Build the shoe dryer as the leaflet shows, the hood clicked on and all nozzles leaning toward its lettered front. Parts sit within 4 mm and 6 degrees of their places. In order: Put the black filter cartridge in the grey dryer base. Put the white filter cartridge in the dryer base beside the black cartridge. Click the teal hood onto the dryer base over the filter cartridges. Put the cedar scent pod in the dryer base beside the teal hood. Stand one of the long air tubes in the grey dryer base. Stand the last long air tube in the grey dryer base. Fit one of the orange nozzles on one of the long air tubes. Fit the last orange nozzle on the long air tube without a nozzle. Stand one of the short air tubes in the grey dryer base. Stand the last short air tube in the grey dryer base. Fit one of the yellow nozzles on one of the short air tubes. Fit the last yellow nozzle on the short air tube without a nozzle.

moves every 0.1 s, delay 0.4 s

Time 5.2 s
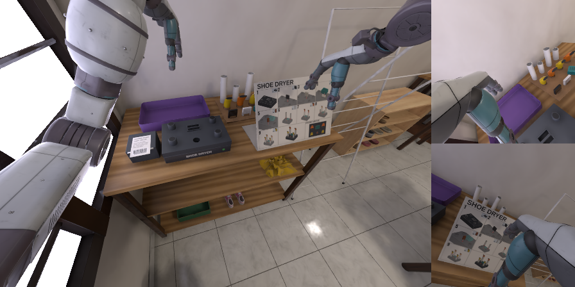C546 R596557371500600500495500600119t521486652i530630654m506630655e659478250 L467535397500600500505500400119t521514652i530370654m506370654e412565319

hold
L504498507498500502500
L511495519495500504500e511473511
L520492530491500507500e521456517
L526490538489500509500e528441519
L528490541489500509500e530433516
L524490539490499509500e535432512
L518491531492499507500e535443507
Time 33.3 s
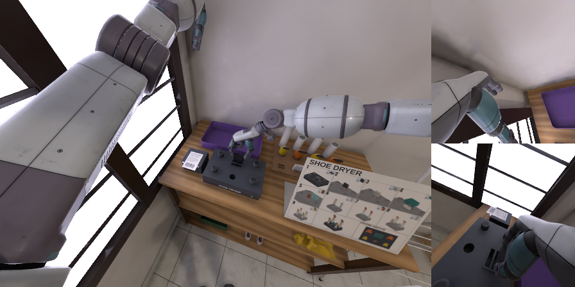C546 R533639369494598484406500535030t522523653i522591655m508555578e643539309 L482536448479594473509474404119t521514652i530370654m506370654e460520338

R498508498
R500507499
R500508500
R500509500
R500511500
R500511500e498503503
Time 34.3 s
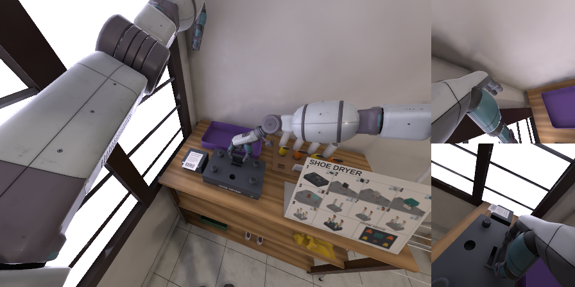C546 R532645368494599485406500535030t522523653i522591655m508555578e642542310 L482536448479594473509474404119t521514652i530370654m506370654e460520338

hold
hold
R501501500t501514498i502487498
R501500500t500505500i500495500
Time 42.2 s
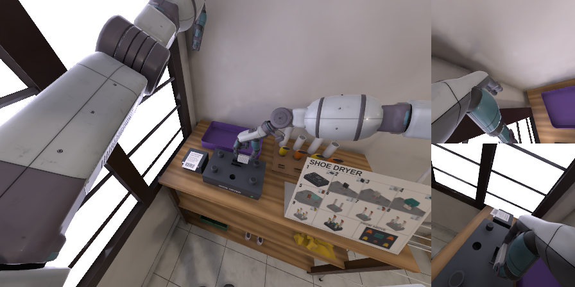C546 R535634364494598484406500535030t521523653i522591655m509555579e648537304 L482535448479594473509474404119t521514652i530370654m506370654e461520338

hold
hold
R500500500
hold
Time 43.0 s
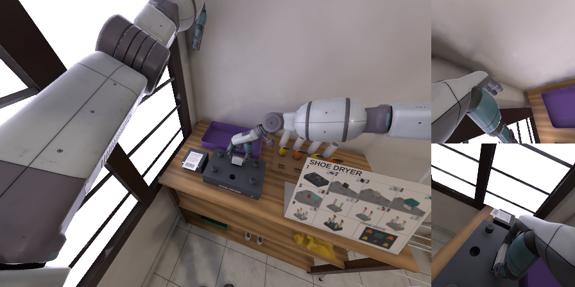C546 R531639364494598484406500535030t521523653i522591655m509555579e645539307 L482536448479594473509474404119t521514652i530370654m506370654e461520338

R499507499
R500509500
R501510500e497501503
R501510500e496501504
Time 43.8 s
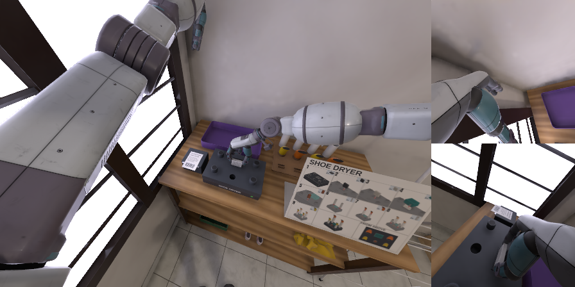C546 R530644363495599485406501535030t521523653i522591655m509555579e643540309 L482536448479594473509474404119t521514652i530370654m506370654e460520338

Re499501501
hold
hold
Rt501514498i502486498
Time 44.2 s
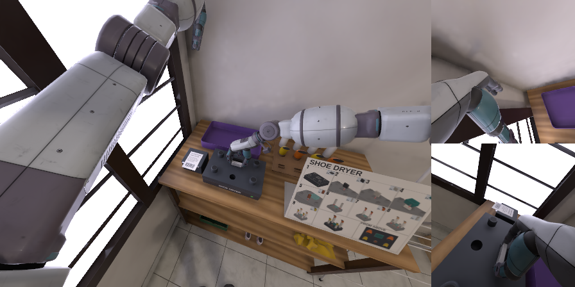C546 R530649363495599485406501535030t521523653i522591655m509555579e642542310 L482536448479594473509474404119t521514652i530370654m506370654e460520338

R500500500t500505500i500495500
Rt500499500i500501500
hold
Rt500499500i500501500
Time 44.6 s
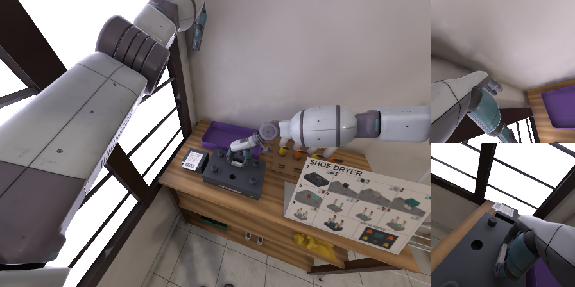C545 R530649363495599486406501535030t521523653i522591655m509555579e642542310 L482536448479594473509474404119t521514652i530370654m506370654e460520338

hold
Rt500497500i500503500
R500498500t500494500i500507500m500499504
R501487500t500491500i500510500m500500507
R505477500t500494500i500507500m500500507
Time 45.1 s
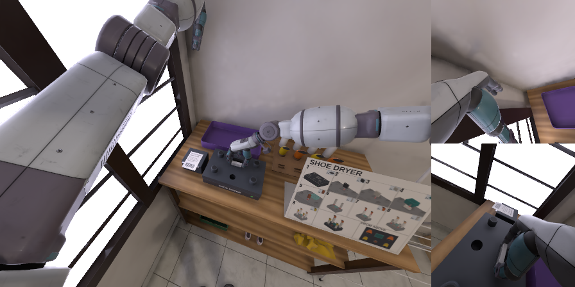C545 R530649363495599486407501535034t521520653i522593655m509555579e642542310 L482536448479594473509474404119t521514652i530370654m506370654e460520338

R520477499500499500500m500500508
R537483498500498500500m500500507e523497474
R548491497499496500500m500499506e524501471
R551495498498494500500t500501500e522505471
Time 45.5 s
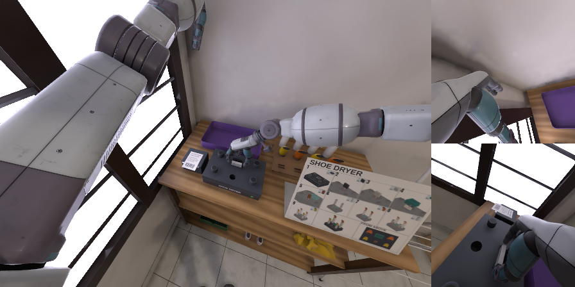C546 R531645363495599486406501535044t521514653i521602655m509555584e643541309 L482536448479594473509474404119t521514652i530370654m506370654e460520338

R552499498498493500500t500501500e519506473
R552501499499493500500e516505476
R551503498498494500500e514504478
R551503498498494500500e512504480
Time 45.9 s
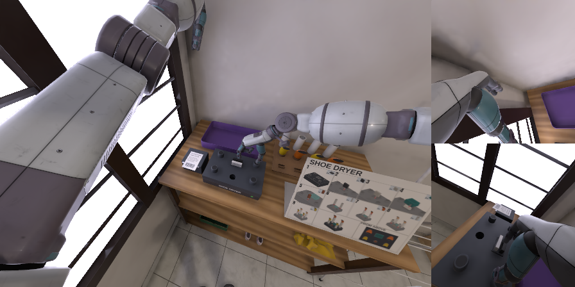C545 R547639363496599485405501531046t521512653i521603655m509554592e652539299 L482535448479594473509474404119t521514652i530370654m506370654e460520339

R552504498499494499500e510503482
R552507498499494499500e508503485
R552507498499494500500e507503487
R551508498498494500500e505503490
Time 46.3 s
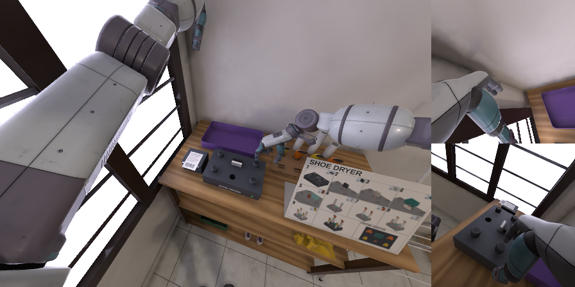C546 R569639362497599483402500522046t521513653i521603655m509554593e660542288 L482536448479594473509474404119t521514652i530370654m506370654e460520338

R551509498498494499500e504503492
R550508499499494499500e502502496
R550509498499494499500e501503497
R551509498499494499500e500503499
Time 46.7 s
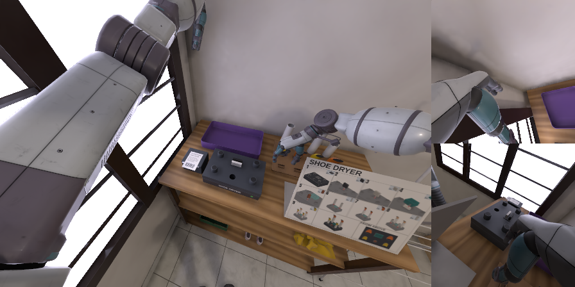C545 R592641361498598482401500513046t521513653i521603655m509554593e664543280 L482536448479594473509474404119t521514652i530370654m506370654e460520339

R551511498499493499500e499504503
R550512498499493499500e498506505
R546512499498494499500e496506507
R542510500499495499500e496505506
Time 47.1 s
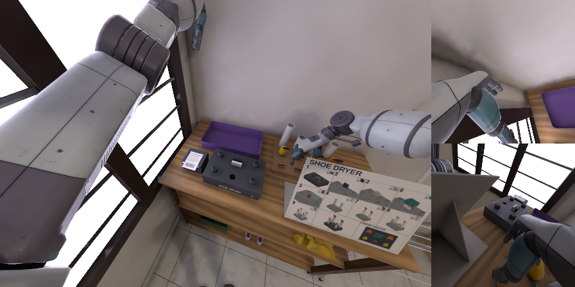C546 R614645360499598481400500504046t521513653i521603655m509554593e665545277 L482536448479594473509474404119t521514652i530370654m506370654e460520338

R531511499e496505507
R519511498
R508506500
R503503500
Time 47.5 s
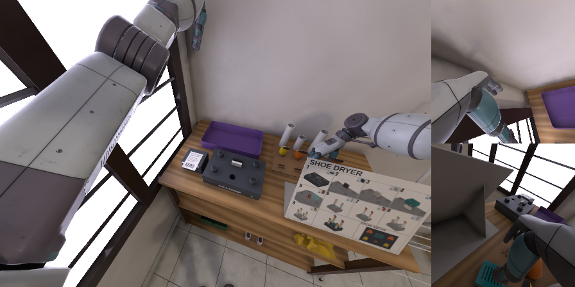C546 R635650359501598480400499494046t521513653i521603655m509554593e665547277 L482535448479594473509474404119t521514652i530370654m506370654e460520338

hold
hold
hold
hold
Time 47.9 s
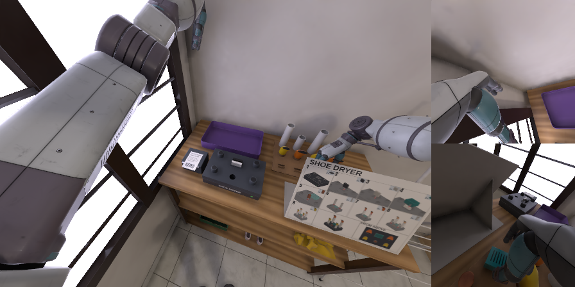C546 R643653359501598479400500493046t521513653i521603655m509554593e663549279 L482535448479594473509474404119t521514652i530370654m506370654e460520338

Rt500499500i500501500m500500501
Rt500494501i502508501m499502514
Rt500484501i506513501m498513538
Rt500478499i510521499m499548556
Rt500481498i508518498m501571545
Rt500489498i506512498m502553522
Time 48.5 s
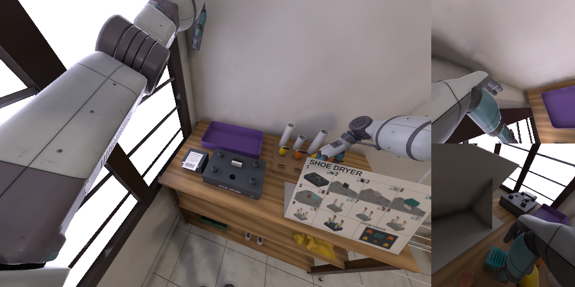C545 R643653359502598479400500493046t521513653i521603655m509554593e663549280 L482536448479594473509474404119t521514652i530370654m506370654e460520338

Ri503505499m502531502
Rm501513499
hold
Rt500499500
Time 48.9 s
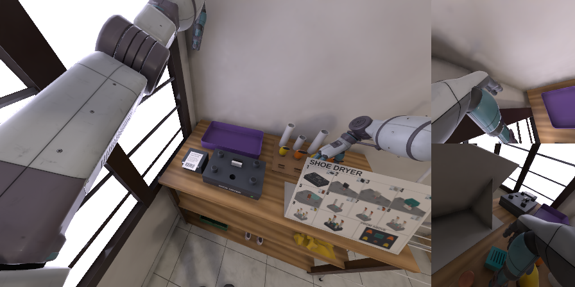C546 R643653359502598479400500493099t521491653i530625655m507596652e663549280 L482536448479594473509474404119t521514652i530370654m506370654e460520338

hold
Rt500508501i500497501m500495500
Rt500512501i500493501m500492500
Rt500514501i500490501m500489500
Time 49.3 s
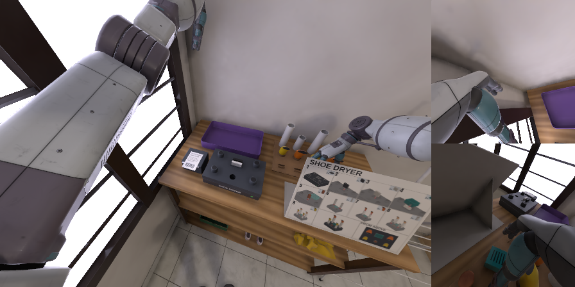C546 R643653359502598479400500493119t521487652i533630654m509629654e663549280 L482536448479594473509474404119t521514652i530370654m506370654e460520338

Rt500510501i500490500m500489500
Ri500491499m500489500
Ri500490499m500489500
Rt500500498i500490500m500489500
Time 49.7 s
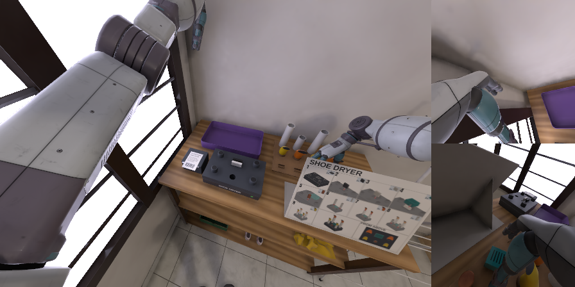C546 R643653359502598479400500493114t521492652i533626655m509626654e663549280 L482536448479594473509474404119t521514652i530370654m506370654e460520338

Rt500504499i500494500m500495500
Rt500508499i500494500m500495500
Rt500510500i500495500m500496500
Rt500502500
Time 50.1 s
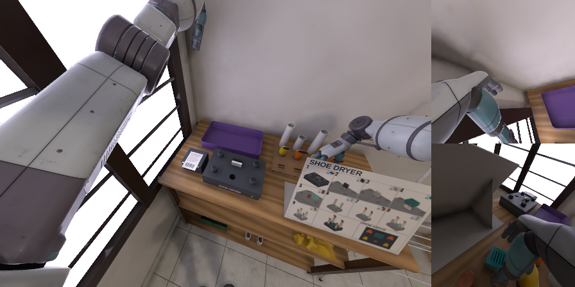C546 R643653359502598479400500493089t521503654i533613654m509612654e663549280 L482536448479594473509474404119t521514652i530370654m506370654e460520338

Rt500501500i500499500m500499500
Rt500502500i500499500
Rt500506500i500497500m500497500
Rt500501500i501500500m501500500
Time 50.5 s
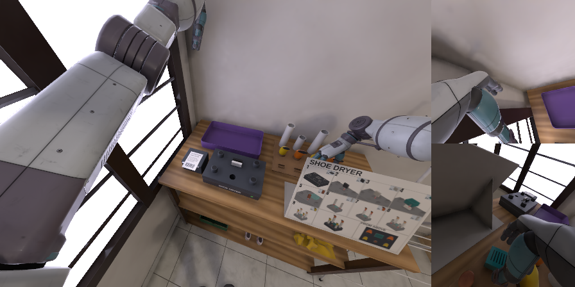C546 R643653359502598479400500493074t521510653i533604654m509604654e663549280 L482536448479594473509474404119t521514652i530370654m506370654e460520338

Rt500502500i500499500m500499500
R500506501t500499500i500501500m500501500
R500516503
R500523503
R500524501
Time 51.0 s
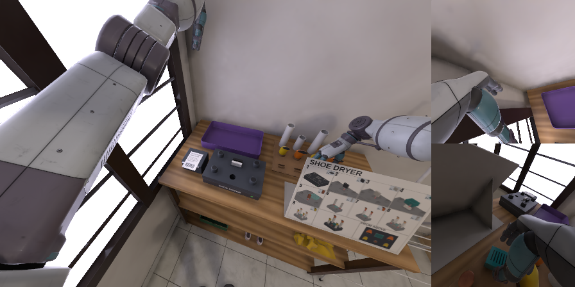C546 R643653359502598479400500493067t521514653i533601654m509601654e663549280 L482536448479594473509474404119t521514652i530370654m506370654e460520338

R500516501
R500507500
hold
hold
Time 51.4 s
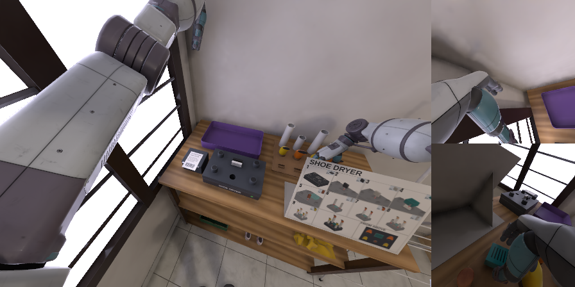C545 R643659360502598479400500493068t521513653i533602654m509602654e662552283 L482536448479594473509474404119t521514652i530370654m506370654e460520339

hold
Rt500504500i500497500m500497500
Rt500505500i500495500m500495500
Rt500505500
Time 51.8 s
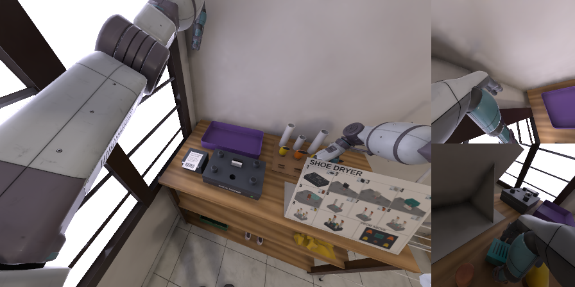C546 R643664360502598479400500493068t521513653i533602654m509602654e660554284 L482535448479594473509474404119t521514652i530370654m506370654e460520338

Rt500504500i500495500m500495500
Rt500504500i500495500m500495500
Rt500504500i500495500m500495500
Rt500504500i500495500m500495500
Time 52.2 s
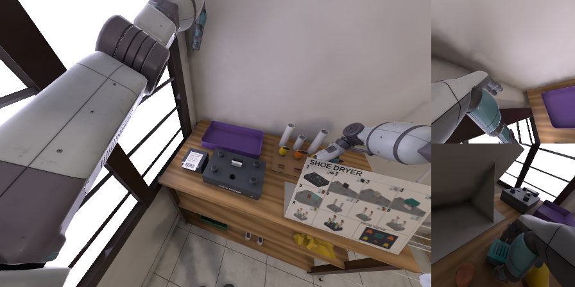C546 R643664360502598479400500493063t521516653i533599654m509599654e661554283 L482536448479594473509474404119t521514652i530370654m506370654e460520338

Rt500504500i500495500m500495500
Rt499500500i501500500m501500500
Rt501516497i500494499m500494498
R500500500t502532492i499487497m499487495
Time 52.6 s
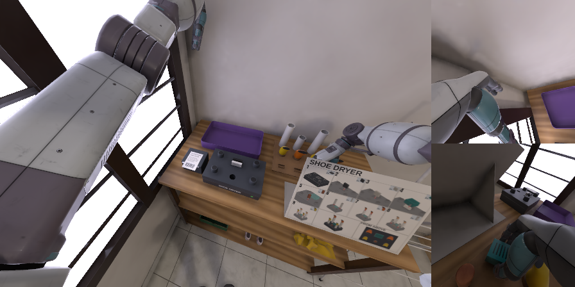C545 R643664360502598479400500493052t522521653i533593654m509593654e661554284 L482535448479594473509474404119t521514652i530370654m506370654e460520338

Rt504543487i498480495m499480493
R497494500i498479495
R492484501t504542487i497477495m499478493e503490496
R484477501500502500500e506486492
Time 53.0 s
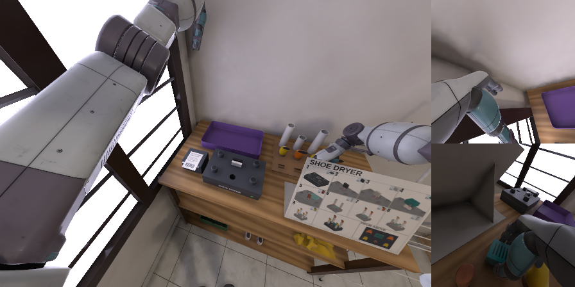C546 R643664360502598479400500493049t521522653i534591655m509591654e661554284 L482536448479594473509474404119t521514652i530370654m506370654e460520338

R475477502500505500500e507487491
R471482501499510500500e507491488
R473484504500515501500e508492485
R476486505501518501500
